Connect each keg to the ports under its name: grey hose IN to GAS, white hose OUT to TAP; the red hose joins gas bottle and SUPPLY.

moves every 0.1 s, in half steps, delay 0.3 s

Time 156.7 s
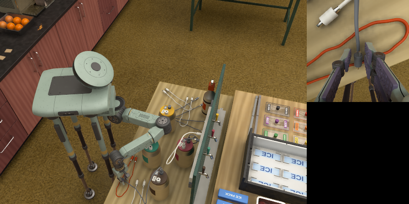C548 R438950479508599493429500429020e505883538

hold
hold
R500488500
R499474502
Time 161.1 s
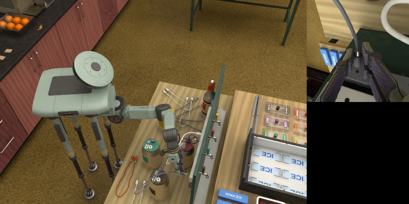C548 R525877453518593467530527592016e505867551

hold
R500500500500502500500
hold
hold
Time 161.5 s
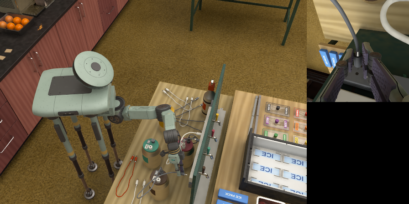C548 R525878453518593467529527592016e505867551

R505498498
R510498495501500503500
R515498493
R519498494501500503500
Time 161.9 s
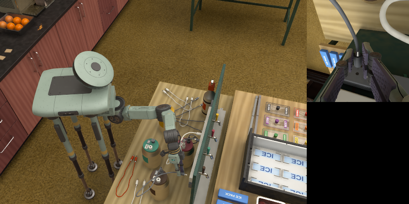C548 R525877453518593467530527591016e505867550

R517498494
R515500493
R512500496
R510500497
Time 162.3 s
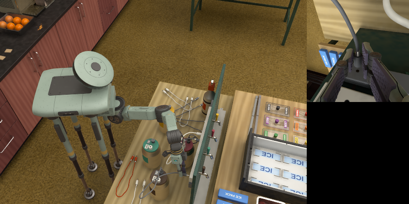C548 R528877452516593467530527592016e504866547

hold
hold
hold
hold
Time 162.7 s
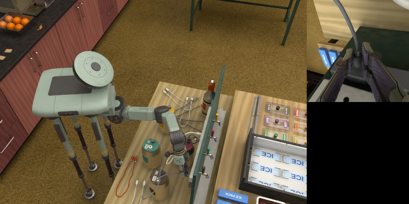C548 R530877451515593468530527592016e503866546

R507500498
R511500498499500497500
R515500495
R520500493498498495500
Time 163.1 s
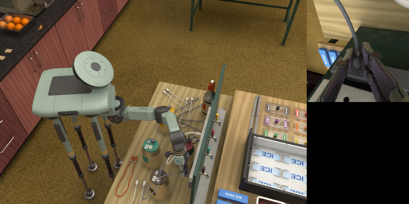C548 R531877451515593468530527592016e503866546

R520500493
R522500493496498494500
R524500492
R524500492
